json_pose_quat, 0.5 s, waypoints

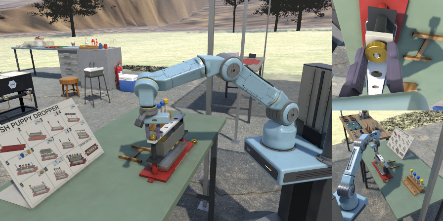R 703 124 184, -1 1 -100, 97 -26 -1, 27. Camera 798 1012 596, -17 -93 -33, -98 19 -2
{"arm": {"position": [0.703, 0.124, 0.184], "rotation": [0.006, -0.793, -0.609, -0.001], "gripper": 0.027}}

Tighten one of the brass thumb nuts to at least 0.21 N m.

{"arm": {"position": [0.693, 0.114, 0.182], "rotation": [0.005, -0.992, -0.129, -0.005], "gripper": 0.017}}
